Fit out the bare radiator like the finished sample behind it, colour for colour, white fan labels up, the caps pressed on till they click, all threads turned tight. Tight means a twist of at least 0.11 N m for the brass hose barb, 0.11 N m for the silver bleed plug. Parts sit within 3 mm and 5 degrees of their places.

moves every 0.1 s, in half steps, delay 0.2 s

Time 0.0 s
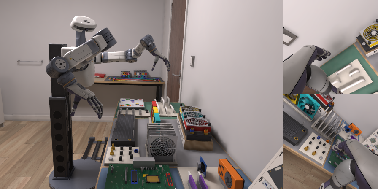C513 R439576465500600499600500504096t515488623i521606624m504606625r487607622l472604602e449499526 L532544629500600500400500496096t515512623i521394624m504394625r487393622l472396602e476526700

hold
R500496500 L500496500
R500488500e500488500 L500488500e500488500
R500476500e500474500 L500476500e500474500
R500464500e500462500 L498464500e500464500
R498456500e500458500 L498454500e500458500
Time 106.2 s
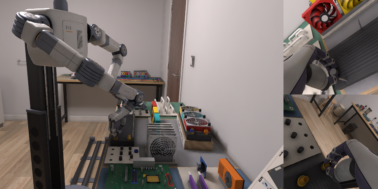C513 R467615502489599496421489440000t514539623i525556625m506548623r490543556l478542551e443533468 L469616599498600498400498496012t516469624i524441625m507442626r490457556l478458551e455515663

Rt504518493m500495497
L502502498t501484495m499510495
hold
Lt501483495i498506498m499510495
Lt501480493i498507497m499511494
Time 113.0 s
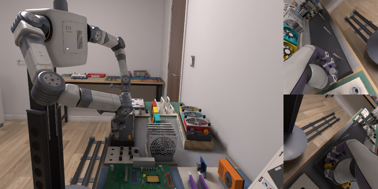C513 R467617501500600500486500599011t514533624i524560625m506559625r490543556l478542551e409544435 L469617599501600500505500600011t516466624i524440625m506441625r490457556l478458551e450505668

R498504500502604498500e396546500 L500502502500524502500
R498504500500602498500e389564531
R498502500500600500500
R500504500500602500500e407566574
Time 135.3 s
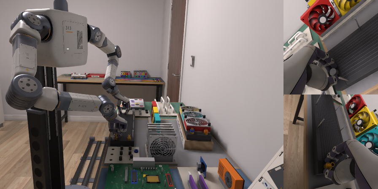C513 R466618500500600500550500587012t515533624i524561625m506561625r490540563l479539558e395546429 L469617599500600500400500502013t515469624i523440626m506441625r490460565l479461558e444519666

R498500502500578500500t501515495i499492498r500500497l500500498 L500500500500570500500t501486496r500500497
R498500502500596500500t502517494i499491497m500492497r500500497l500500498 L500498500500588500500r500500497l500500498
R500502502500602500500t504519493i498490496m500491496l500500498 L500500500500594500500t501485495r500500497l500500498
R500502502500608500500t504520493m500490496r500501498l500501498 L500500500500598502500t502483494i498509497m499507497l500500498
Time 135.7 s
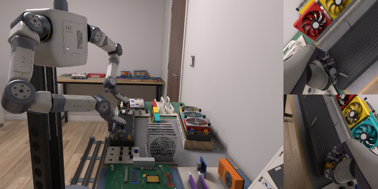C513 R466618501500600500578500562011t514534624i524561625m506561625r490540560l479540555e382557437 L469617599500600500407500536012t515468624i524441625m506442625r490460561l479460555e448509668

R500500500498612498500r500501498l500501498 L500498500500600502500t502481493i498510496m499508496r500499497l500499498
R500500500498614498500m500491496 L500500500498600502500t502480493i498511496m499509496
R500502500498610500500e488536649 L502500500498600500500i498512496l500499499
R500500500498580500500r500501499l500501499 L500498500500600500500r499499499l500499499
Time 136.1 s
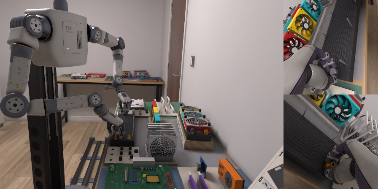C513 R466618501500600501599500488011t514534624i524561625m506560625r490541557l479540552e369571466 L469617599500600501454500589011t516467624i524440625m506442625r491460558l479460552e451502668

R500500500498536500500 L500500500500600502500
L500500500502572502500
Rr499502499 Li497514495r500498499
L500500502500506500500
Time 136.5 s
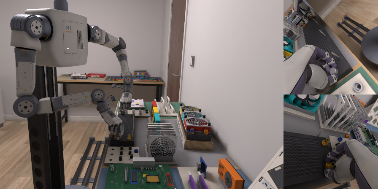C513 R466618501500600500584500445011t514534624i524561625m506560625r490542556l478541551e369573479 L469617599500600500525500597011t516466624i525439626m505442625r490459557l478458551e453507666

hold
hold
R500500498500496500500t503517494i498490497m500492497 L500500502500494500500t501484495i497513496
R500500498500486500500t501508498i499496499m500496499 L500500500500484500500t500493498i499506499m500504499
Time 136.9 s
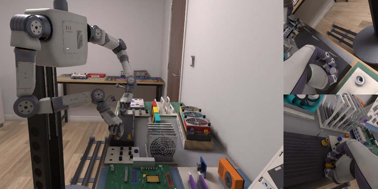C513 R466618501500600500584500445011t515534624i524561625m506560625r490543556l478542551e369573479 L469617599500600500532500595011t516466624i525439626m505442625r490457556l478458551e453507666

R500500498500450500500t500499500i500501500m500501500e499488428 L498500500500452500500t500501500i500499500m500499500
R502500500500414500500t499498500i500502500m500503500 L498500500500420502500t500503500i500498500m500497500
R500500500500396500500t499497500i500504500m500504500 L498500498500404502500t501504500i500496500m500496500
R500500500500392500500e542444354 L500500498500398500500
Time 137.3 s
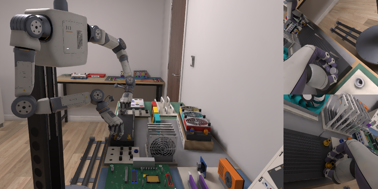C513 R466618501500600500595500468014t515532624i524562625m506561625r490543556l478542551e370571466 L469617599500600500509500600014t515467624i525438626m505440625r490457556l478458551e452504667

R500500500502392500500t499498500i500501500 L500500500500400500500t500501500
R500500500502392502500 L500500500500400500500t500501500i499498499m500498500r500502504l500501504
R500500500502398502500 L498502500500406500500t499501500i499499499m501498500r500501504l500501503
R502500498502406502500 L496502500500410500500m501498500r500503504l501503503
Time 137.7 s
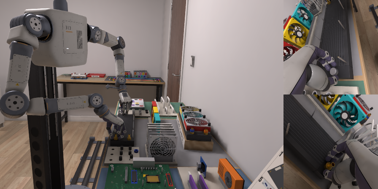C513 R466618501500600499590500544020t515530624i524565625m506565625r490543556l478542551e382557438 L469617599500600500441500581020t516471624i525435626m505437625r490457556l478458551e450504668

R502500498502434500500 L498500498500408500500r500501505l501502503e482556493
R500500498504470500500 L500500498502406500500l501501503
Rt500499500m500501500r500499502l500499501 L498500498502432500500t500501501r500499503
L494500498502468500500r500500502l500500502
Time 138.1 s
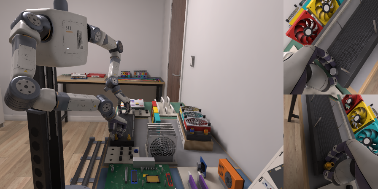C513 R467618501500600499552500585020t514529624i524565625m506565625r490543556l478542551e395547429 L469617599500600499403500526022t515471624i524434625m506435625r490460562l479461556e446515667

R500498500500500500500i500501500r500500503l500500503 Lr500500502
Rr500500504l501499503 Ll500500502
Rt501499500r500499503 L502500500
Rr500499502l501498503
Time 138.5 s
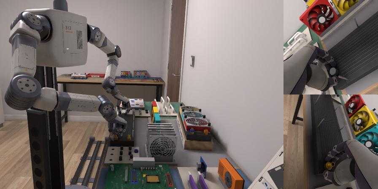C513 R466617500500600500551500586022t514529624i524565625m506566625r490542559l478541553e395547429 L469617599500600501400500503023t515472625i524434625m506434625r490460565l479461558e444519666

Rt501505500i500495500m500495500r500498506l501499505 Lt500494500i500505500m500505500
Rt500505500r500499505
Ri500495500m500495500 Lt500494500i500505500m500505500
Ri500499500m500500499 Lt500499499i500505500m500505500
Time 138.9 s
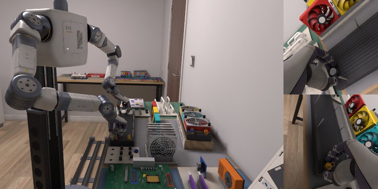C513 R466617500500600500551500586017t515530624i524563625m506563625r490540564l479539558e395547429 L469617599500600501400500503018t515470625i524436626m506437626r490459566l479461560e444518666

Rt500506498i499497499m500497498 Li500501500m500506500
R500502500t501514495i499493497m500493497r500500497l500500498 Lt501490497i499503498m500503498
Rt502521492i498490496m499490496l501500497 Lt502481495i498506498m500504497r500500497l500499498
Rr500500497 Lt502480495i498507498m500505497l501500497
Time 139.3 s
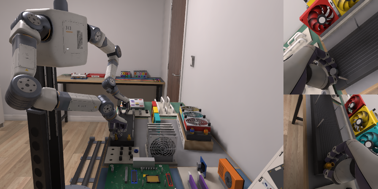C513 R466617501500600500551500586014t515533624i524561625m506562625r490540566l479539560e395547429 L469617599500600501400500503014t515470625i524439626m506442626r490459566l479461560e444518666

R500500502500512500500t502519493i498490497r500500497l501501497e484514509 L502500500500512500500t501483495m500506497r500500497l501499497
R500500502500546500500e445542530 L504500500498544500500t501483494i499509497m500507496r500500497l501499497
R500500502500578500500r500500497l500500498 L504500500498572500500t502480493i499510497m499508496r500500497
R500502502500598500500r500501497l500500498 L502500500500590500500t503477492m499509496r500500497l500500498
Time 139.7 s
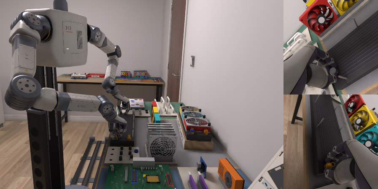C513 R466618501500600500557500582011t515534624i523560625m506560624r490540562l479539556e390551432 L469617599500600500401500510012t515467625i523439626m506441625r490459562l479460556e445515667

R500502502500606500500 L502500500500598498500t503477491i498510496r500500497l500500498
R500500500500612500500t503519493r500501497l500501498 L502500500500602500500l500500498
R500500500498612500500 L502500500500600500500r500499498l500499498
R500502500498612500500 L502500500498602500500
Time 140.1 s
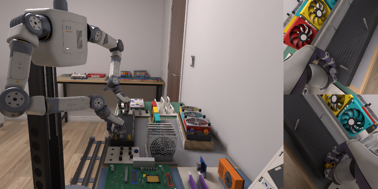C513 R466618501499600501597500525011t514534624i523560625m505560624r490541558l479540553e373566452 L469617599500600500428500569011t515466625i524440625m505441625r490459559l479460553e450504668

R498502500498608500500r500501499l500501499e498532630 L502500500500602500500
R498500500498570500500 L502500500500600500500t502478492r499499499l500499499
R500500498498530500500 L502500498500596502500
L500500500500562502500
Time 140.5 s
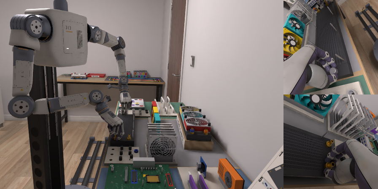C513 R466618501500600501587500451011t515534623i523561625m505560625r490542557l478541552e370573477 L469617599501600500494500600011t515466624i524439625m505441625r490459557l478459552e451504667

L500500500500526500500
hold
hold
hold
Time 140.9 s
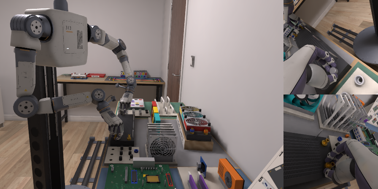C513 R466618501500600500584500445011t515534624i524561625m505560624r490542556l478541551e370573478 L469617599500600500531500595011t516465624i524439625m505441625r490458557l478458551e452508666

hold
L498500500
Lt501479493i498512496r500499499
hold
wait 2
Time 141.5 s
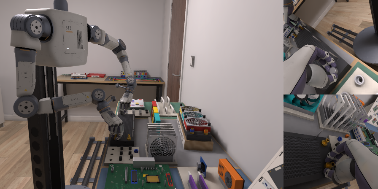C513 R466618501500600500584500445011t515534624i524561625m505560624r490542556l478541551e370573478 L469617599500600500531500595011t515465625i525439625m505441625r490457556l478458551e452508666

R500500498500496500500t501511497i499494498m500496499 L498500500500496500500t500488496i498507498m500506497
R500500498500486500500t500501500i500499500m500499500e501496474 L498500500500486500500t500499500i500501500m500501500
R500500498500450500500t500498500i500502500m500502500 L498500498500454500500t500502500i500498500m500498500
R500500498500412500500t500497500i500504500m500504500 L498500498500422500500t501504500i500496500m500496500
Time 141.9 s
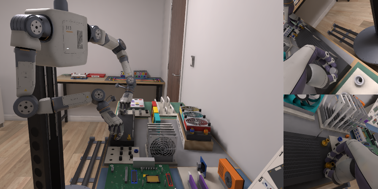C513 R466617501500600500586500449013t515533624i524561625m505560625r490542556l478541551e370573476 L469617599500600500526500596012t514466625i524438626m505440625r490457556l478458551e452507667

R500500500500394500500e522456355 L498500498500406500500t501506500i500494500m500495500r500501502l500501501
R500500500500392500500m500502500 L500500500500402500500t501505499i500497500m500496500r500502504l501502503
R500500500502392502500i500501500 L500502500500402500500t500502500i499500500m501498500r500501503l501503504
R500500500502394502500i500501500 L500502500500406500500r500501506l501501505
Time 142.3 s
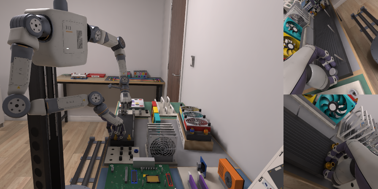C513 R466618501500600499599500517019t515530624i524565625m506564625r490542556l478541551e375565449 L469617599500600500464500593023t515472625i525433625m505435625r490458558l478459552e450502668

R500500500502400502500 L500500500502412500500e492530496
R502500498502404500500i500501500 L500500500502414500500r500501504l500501503
R502500498504430500500 L502500500500414498500r500500502l500500502
R502500498502466500500 L500500500500410498500r500500502l500500502
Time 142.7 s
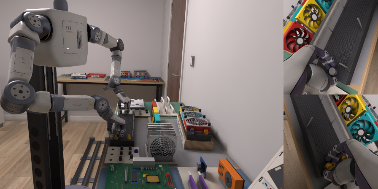C513 R466618501500600499556501583020t515530624i524566625m505564625r490542556l478541551e392549430 L469617599499600500410499544023t515473625i524434625m506434625r490460564l479461558e448508668

L498502500502426498500
Ri500499500 L498506500502464500500
L500508498
R502500500t500499500m500501500r500499504l500499504
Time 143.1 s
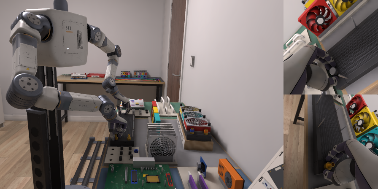C513 R466618501500600500549500587020t515530624i524566625m505564625r490542556l478541551e396546429 L468617599500600500400500503022t514472625i524434625m506434625r490460566l478461559e443519666

Rl500499503 Lt502501500
Rt500498500m501501500r500499507l501497504 Lt503501500
Rr500499505l501499504 L502506500i500499500
Rr500499504l501500504
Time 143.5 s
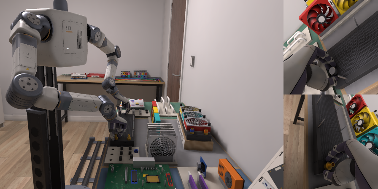C513 R466618501500600500549500587021t515529624i524565625m506565625r490541561l478540555e396546429 L468617599500600500400500503022t513472624i523435625m506434625r490460566l478461559e443519666

Lt503501500
R502500500r500500502l500500502
Lt503500500
R502500500 Lt503500500i501498500
Lm500499500
hold
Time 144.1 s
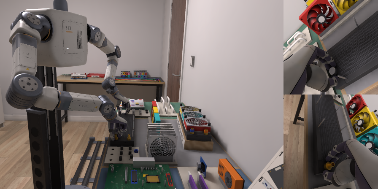C513 R466618501500600500549500587022t515528624i524565625m506565625r490540566l479539560e396546429 L468618599500600500400500503023t516472624i524434625m506434625r490460566l478461559e443519666

Rt500504500i500495500m500496500 Lt500497501i500503501m500504501
L502502500
Ri500495500m500496500 L502498500t499496500i500504500m500505500
Rt500503501i500499500m500496501 Lt499494499i500507499m500506499
Rt500499500m500496500 Lt499494500i500502500m500504500
Rt500501500i500498500m500499500 Lt500499499m500501499
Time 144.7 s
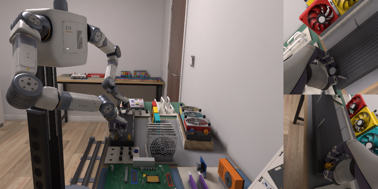C513 R467618501500600500549500587015t515531624i524561626m506561625r490540566l479539560e396546429 L469617599500600500400500503016t515469625i524437626m506439626r490460566l478461559e443519666

Rt500509497i499494498m500497498r500500499l500500499 Lt501491497i498504498m500504497r500500499l501500499
Rt501515495i499491497m499494496r500500497l500500497 Lt502484494i498509497m499508496r500500497l501500497
R500500500500506500500t501515495m499493496l501500497 L500500498500506500500t502486495
R500500500500538500500i498491497r500500497e455536520 L500498498500534500500r500500497l501500497
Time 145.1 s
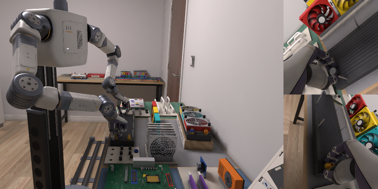C513 R467618501500600500549500587013t515532624i524560626m507560625r490540566l479539559e396546429 L469617599500600500400500504013t515467624i524438625m506440625r490460565l479461559e443519666

R498500502500574500500t502515496m500494498r500500497l501501498 L502498500500568500500t502486496r500500497
R498500502500596500500t502516495l500500498e407574568 L500498500500586500500l500500498
R498500502500602500500t503518494i498490497m500493497r500500497l500500498 L500498500498592500500m500505498r500500497l500500498
R498500502500610500500t504520492i498489496m500491496l500500498 L500500500498596500500t500485495m500506497l500500498
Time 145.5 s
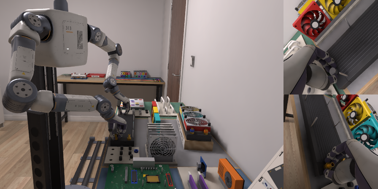C513 R467618501500600500576500565011t514533624i524560625m506559625r491540562l479540556e383556436 L469617599500600501407500536012t516467624i524439625m505441625r490460561l479461555e447510668

R500502500500612498500t504520493r499500497l500501498 L500500500500598500500t500484494r500499497l500499498
R500502502498612498500l500501498e460556650 L500498500500598500500t500482494i498509497m500507497
R498500502498612500500m499492497r500501498l500501498e490540643 L500500500500600502500t501480493i498511496m500508496l500499499
R498500502500584500500 L500500498500600502500t501481493m500509496r500499499l500499499
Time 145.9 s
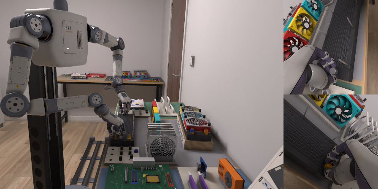C513 R467618501500600501600500491011t514533624i524559625m506559624r490540559l479540553e370570464 L469617599501600501453500588011t516466624i524439626m505441625r490459558l479460553e451502668

R500500502500540500500 L500500498500598502500
R500500500i498488496r499501499l500501499 L498500500500574502500t500481493r499499499l500499499
L498498500500534502500
hold
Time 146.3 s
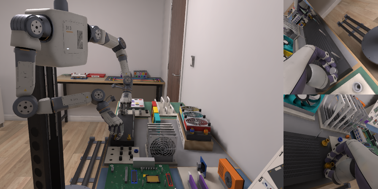C513 R466618501500600500584500446011t514533624i524560625m505558625r490541557l478541551e370573478 L469617599501600500523500597011t516466624i524439625m505441625r490458557l478459552e453507666

Rr500502499
Rt503519493i498489496m500493497r500501499 Lt500482493r500499499
R500500500500498500500t502509497i499495498m500497498 L498500500500496500500t500491497i499505498m500504498r500499500
R500500500500494500500t500499500i500501500m500501500r500499501 L498500500500492500500t500501500i500499500m500499500r500501500
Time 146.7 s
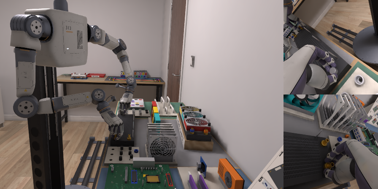C513 R466618501500600500584500446011t515533624i524559625m505558625r490543556l478542551e370573478 L469617599500600500531500595011t515466624i524439625m505441625r490458556l478458551e453507666

R500500500500466500500t500498500i500503500m500502500 L498498500500468500500t500502500i500497500m500498500r500501500
R500500500500426500500t500496500i500504500m500504500e502478398 L498498500500434502500t500504500i500496500m500496500
R500498500500402500500i500504500m500504500 L498498498500412500500
R500498498500394500500t500497500 L498498498500404500500
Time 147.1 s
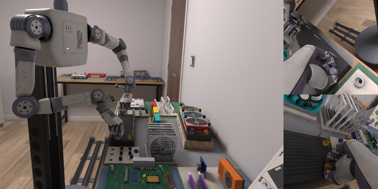C513 R467618501500600500592500461015t515531624i524562625m505560625r490542557l478542551e370571467 L469617599500600500515500599016t515468624i524436625m505438626r490458556l478458551e452504667

R500500500500392502500t500499500i500502500m500502500r500499502l500499501 L500498498500404500500t500501500m500498500r500501502l500501502
R500500500502392502500i499501500m501502500r500499504l501498505 L500500500500404500500t500501500r500501506l500501503
R502500500502396502500l500499504 L500502502500408500500m501498500r500501505l501503504
R502500498502404500500r500501504l500499503 L500502502500414498500m501499500l501501505
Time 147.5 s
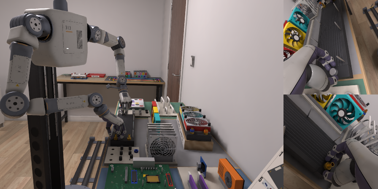C513 R466618501500600499593501538022t515528624i524565625m505564625r490541558l478541552e381559440 L469617599500600500448500585021t515471624i524434625m505435625r490459558l478459552e450503668

R502500496502422500500r500500504l500500502 L500500500502414498500r500500502
R502500496502458500500r500500503 L500500498502412500500t500501501r500500502l500499503
Rr500500502l501500502 L498502498500422500500r500500502l500500502
Rr500500502 L498502500500456498500r500500502
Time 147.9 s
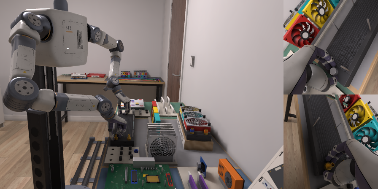C513 R467618500501600499553500585023t515527624i523566626m506565625r490541563l478540556e395547429 L469617599500600500406500535022t515471624i524434625m506434625r490460563l478461557e446513668

Rl500500502 Lr500500502
Rr500499501 Lr500500502l501500501
hold
Rl501499501
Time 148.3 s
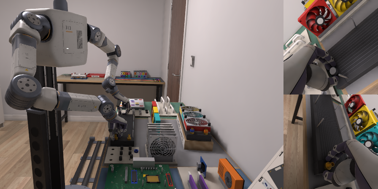C513 R466618500500600500551500586023t515527624i523566625m506565625r490541565l478540558e395547429 L468617599500600500400500508023t515472625i524434625m506434625r490460565l478461559e444517667

Rt500503501i500496500m500498501 Lt500495500i500504500m500504500
Rt500504501i500495500m500496501 Lt500494500i500505500m500505500
Rt500505500i500494500m500495500 Lt500493500i500505500m500505500
Rt500506500i500494500m500494500 Lt500494500i500506500m500505500
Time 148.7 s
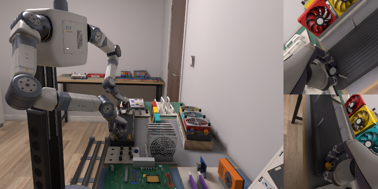C513 R467618500500600500551500586018t515530625i524563626m506563626r490540566l479539559e395547429 L469617599500600500400500508017t515469625i524437626m506437625r490460566l479461560e444517667

Rt500501500i500499500m500494500 Lt500497499i500501500m500501500
Rt501507498i499496499m500497499 Lt501490496i499504498m500503498r500500499l500500499
Rt502515495i499492497m499495496r500500498l500500498 Lt502482494i498508497m499507497r500500497l500500497
Rt502520493i498490496m499493495r500500497 Lt502476491i498511496m499510495
R500500500500502500500t502516495i499492497m500494497r500500497l501500497 L500500500500502500500i498511496r500500497l501500497
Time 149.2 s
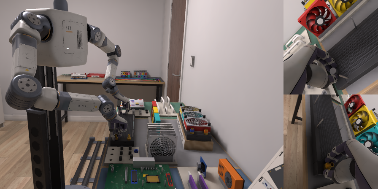C513 R467617501500600500551500586013t515532625i524561626m506560626r490540566l479539559e395547429 L469617599500600500400500508013t515467625i524438626m506440625r490460565l479461559e444517667

R500500502500530500500i498491497r500500497e467526515 L502500500500528500500i498512496r500500497
R498502502500568502500t502515495m500494497r500500497l501501497e430554539 L502500500500562500500l501499498
R498502502500592500500t502517494i498491497m499493497r500500497 L502500500500582500500r500500497l500500498
R500502502500604500500t504519493i498490496m499492496r500500497l500500498 L502500500500592500500
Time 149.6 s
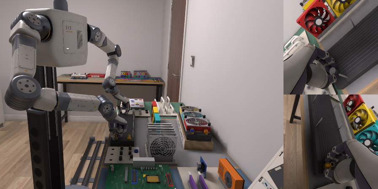C513 R467618501500600500564500577012t514533624i524560626m506560625r490540562l479539556e388552433 L469617599500600500402500522011t515466624i525439625m505441625r490460561l479460556e446513668

R500502502500610498500t505521492i498489496m500491496r500501497l500500498 L502500500500598500500r500499497l500500498
R500500500500612498500l500500498 L502500500500598500500
R500500500498612500500l500501498 L502500498500596500500
R500502500498610500500r499501499e488540645 L500500498500596502500i497511496r500499498l500499498
